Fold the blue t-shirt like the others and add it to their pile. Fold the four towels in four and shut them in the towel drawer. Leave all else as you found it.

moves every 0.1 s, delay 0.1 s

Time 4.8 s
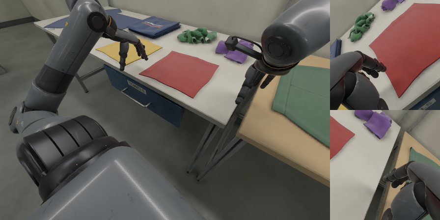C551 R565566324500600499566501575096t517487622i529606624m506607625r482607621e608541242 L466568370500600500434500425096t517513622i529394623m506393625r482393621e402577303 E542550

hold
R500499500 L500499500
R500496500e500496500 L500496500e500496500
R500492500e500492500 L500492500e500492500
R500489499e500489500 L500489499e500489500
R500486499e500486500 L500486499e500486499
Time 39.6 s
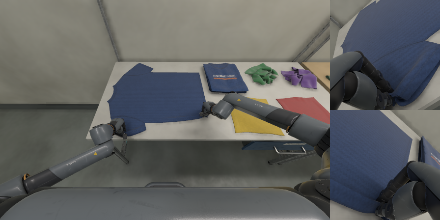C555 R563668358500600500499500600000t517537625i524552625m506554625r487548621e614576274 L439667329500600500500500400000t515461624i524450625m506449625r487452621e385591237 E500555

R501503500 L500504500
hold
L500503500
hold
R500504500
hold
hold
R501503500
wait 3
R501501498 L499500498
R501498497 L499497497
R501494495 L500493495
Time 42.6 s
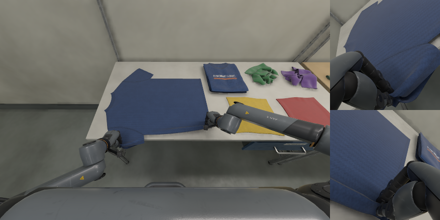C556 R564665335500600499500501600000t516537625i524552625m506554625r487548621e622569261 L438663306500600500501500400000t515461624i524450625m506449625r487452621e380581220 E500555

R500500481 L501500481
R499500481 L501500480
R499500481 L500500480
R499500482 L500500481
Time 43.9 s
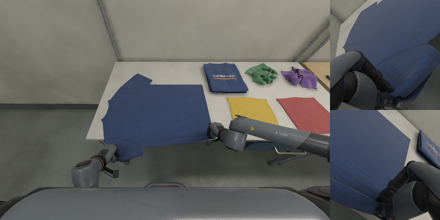C556 R564665319500600499500501600000t516537625i524552625m506554626r487548621e625565254 L438663290500600500501500400000t515461624i524450625m506449625r487452621e381575208 E500555

R500497502 L500493506499500500500e495496510
R500495503499500500500 L500489511
R500494504 L500486515499500500500
R500494505498499500500 L500483517498500500500
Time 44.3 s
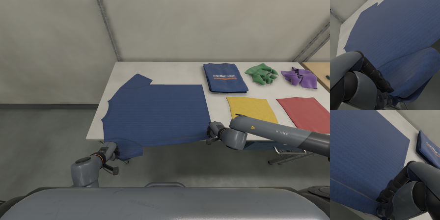C556 R564663320500600498500502600000t516537625i524552625m506554626r487548621e625564255 L438659294500600498501498400000t515461624i524450625m506449625r487452621e379574213 E500555

R500493506 L499482518
R500493506498500500500 L500482519498500500500
R500493506498500500500 L500481520498500501500
R500493506498500500500 L500480520498500501500
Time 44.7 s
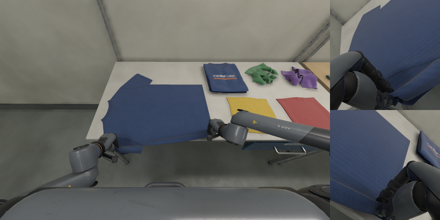C556 R564660323500600496500504600000t516537625i524552625m506554626r487548621e625563256 L438651302500600495501495400000t515461624i524450625m506449625r487452621e376572221 E500555

R500493507498500500500 L500481520497500500500
R500492507497500500500 L500479520497500500500e494490522
R500493507497500500500 L499478520497500500500
R500493507497500500500 L500480520497500500500
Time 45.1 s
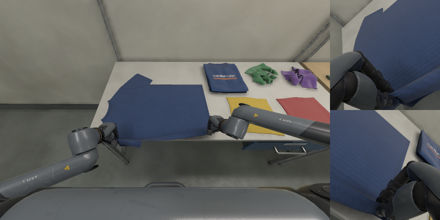C556 R564657326500600492500508600000t516537625i524552625m506554626r487548621e625561259 L438642310500600491500491400000t515461624i524450625m506449625r487452621e374568231 E500555

R500494507497499500500 L500481521498500500500
R500495508497499500500 L500484521498500500500
R500496508497500501500 L500489521497500500500
R500497509496500500500 L499492524496500500500
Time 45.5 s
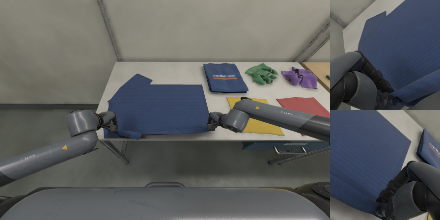C556 R564654329500599487499513599000t516537625i524552625m506554626r487548621e624561261 L438635319500599487500487401000t515461624i524450625m506449625r487452621e374568239 E500555

R500498510495500500500 L499495526496500501500
R500499511495500500500 L500497527495500501500
R500499510495500500500 L500498528495499500500
R500499510495500500500 L500498528495499500500
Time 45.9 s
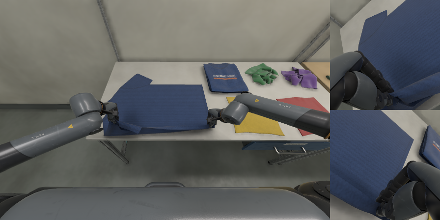C556 R564654333500598480499520598000t516537625i524552625m506554626r487548621e623562265 L438633330500598480500480402000t515461624i524450625m506449625r487452621e377574250 E500555

R501500510495500500500 L500498527495500500500
R500501509495500500500 L500500526495500500500
R500502508495500500500 L500503526496500500500e510504525
R500502509495500500500 L500507525496500500500e512506524
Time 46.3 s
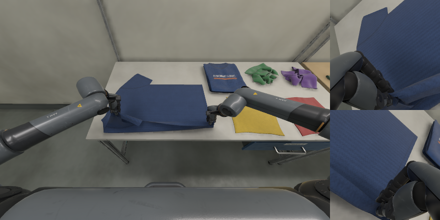C556 R564654337500596473499527596000t516537625i524552625m506554626r487548621e620565269 L438633342500596472500472404000t515461624i524450625m506449625r487452621e382577262 E500555

R500504508495500500500 L499510525495500500500e514509523
R500505508495500500500 L499514525495500500500e516509523
R500505508495500500500 L500515524496500500500
R500506507495500500500 L500516522496500500500
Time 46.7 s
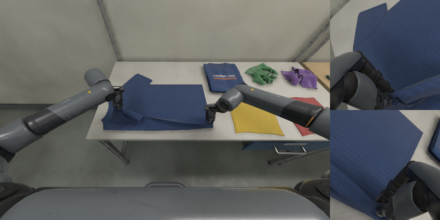C556 R564655341500594465499535594000t516537625i524552625m506554626r487548621e618568273 L438639352500593464500464407000t515461624i524450625m506449625r487452621e388581272 E500555

R500507507495500500500 L500517521496500501500
R500506506496500500500 L500517520496500501500
R499506505496500500500 L500517519497500500500
R500507505496500500500 L499517518498500500500
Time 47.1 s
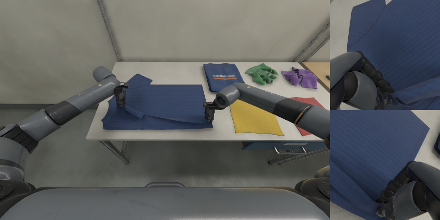C556 R564658343500591459499541591000t516537625i524552625m506554626r487548621e614571277 L438646361500591457500457409000t515461624i524450625m506449625r487452621e396584280 E500555

R500507505497500500500 L499519517497500500500
R500507505497500500500 L499520517497499500500
R500508505497500500500 L500521516498500500500
R500508504497500500500 L500521514498500500500
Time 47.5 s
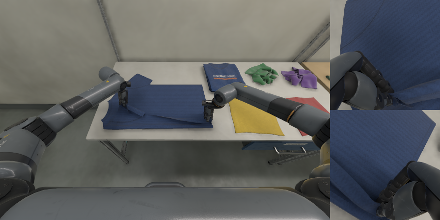C556 R564661345500589454500546589000t516537625i524552625m506554626r487548621e611573280 L438655369501588453500453412000t515461624i524450625m506449625r487452621e405586288 E500555

R500507503498500500500 L499519511498500501500
R500506502498500500500 L499514508499500501500
R500504501 L500510506
L500505503500500500500
